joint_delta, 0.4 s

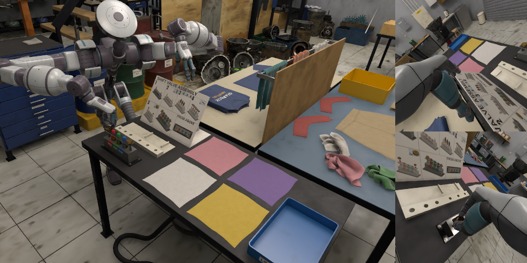R joints 148 73 -109 122 97 -51 -2, 642 -255 132, 1 -1 -100, 64 76 0, 6, tips 29 39 153, 24 77 155, 9 56 79. L joints 138 57 -67 124 80 -99 64, 636 193 344, 0 0 -100, -100 0 0, 119, tips 22 14 152, 30 -130 154, 6 -130 154. Torso joints 284. Base. Camera 1962 -606 941, -69 48 -53, 54 84 5

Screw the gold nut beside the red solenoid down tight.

R498500502501502500498494t497520493i503479492m500499501 L500499500500500500500500 B500500500
